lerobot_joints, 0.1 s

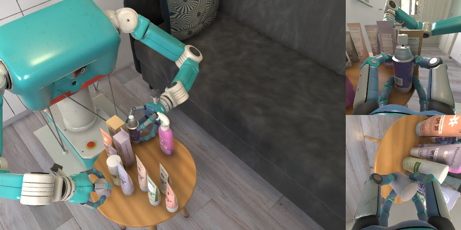R joints 88 47 -24 70 95 -97 -11, 648 -182 636, -3 62 -78, 67 59 45, 38, tips 0 -26 123, 25 0 122, 0 26 122, -26 0 123. L joints 57 46 -32 111 -66 31 -99, 526 22 621, 15 -99 -3, -70 -12 70, 56, tips 0 34 123, 36 0 123, 0 -35 123, -34 0 123. Torso joints 33. Camera 1149 -285 1447, -53 40 -75, 64 76 -5
{"right_j1.pos": 87.6, "right_j2.pos": 47.3, "right_j3.pos": -24.1, "right_j4.pos": 70.4, "right_j5.pos": 94.8, "right_j6.pos": -97.5, "right_j7.pos": -10.7, "right_grip.pos": 30, "right_thumb_x.pos": 0.0, "right_thumb_y.pos": -26.2, "right_thumb_z.pos": 123.1, "right_index_x.pos": 24.6, "right_index_y.pos": 0.0, "right_index_z.pos": 122.2, "right_middle_x.pos": 0.0, "right_middle_y.pos": 25.5, "right_middle_z.pos": 122.3, "right_ring_x.pos": -26.2, "right_ring_y.pos": 0.0, "right_ring_z.pos": 122.8, "left_j1.pos": 57.1, "left_j2.pos": 46.4, "left_j3.pos": -32.4, "left_j4.pos": 111.2, "left_j5.pos": -65.9, "left_j6.pos": 31.1, "left_j7.pos": -99.1, "left_grip.pos": 44, "left_thumb_x.pos": 0.0, "left_thumb_y.pos": 34.2, "left_thumb_z.pos": 122.8, "left_index_x.pos": 36.1, "left_index_y.pos": 0.0, "left_index_z.pos": 123.0, "left_middle_x.pos": 0.0, "left_middle_y.pos": -35.3, "left_middle_z.pos": 122.7, "left_ring_x.pos": -34.3, "left_ring_y.pos": 0.0, "left_ring_z.pos": 123.0, "t1.pos": 33.1}

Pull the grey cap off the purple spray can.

{"right_j1.pos": 87.6, "right_j2.pos": 47.3, "right_j3.pos": -24.1, "right_j4.pos": 70.4, "right_j5.pos": 94.8, "right_j6.pos": -97.5, "right_j7.pos": -10.6, "right_grip.pos": 19, "right_thumb_x.pos": 0.0, "right_thumb_y.pos": -8.4, "right_thumb_z.pos": 115.6, "right_index_x.pos": 4.6, "right_index_y.pos": -2.0, "right_index_z.pos": 113.2, "right_middle_x.pos": -1.5, "right_middle_y.pos": 4.5, "right_middle_z.pos": 113.3, "right_ring_x.pos": -2.3, "right_ring_y.pos": -2.0, "right_ring_z.pos": 111.8, "left_j1.pos": 57.1, "left_j2.pos": 46.5, "left_j3.pos": -32.6, "left_j4.pos": 111.1, "left_j5.pos": -66.0, "left_j6.pos": 31.2, "left_j7.pos": -99.1, "left_grip.pos": 47, "left_thumb_x.pos": 0.0, "left_thumb_y.pos": 36.7, "left_thumb_z.pos": 122.8, "left_index_x.pos": 38.7, "left_index_y.pos": 0.0, "left_index_z.pos": 123.0, "left_middle_x.pos": 0.0, "left_middle_y.pos": -37.8, "left_middle_z.pos": 122.7, "left_ring_x.pos": -36.8, "left_ring_y.pos": 0.0, "left_ring_z.pos": 123.0, "t1.pos": 33.0}
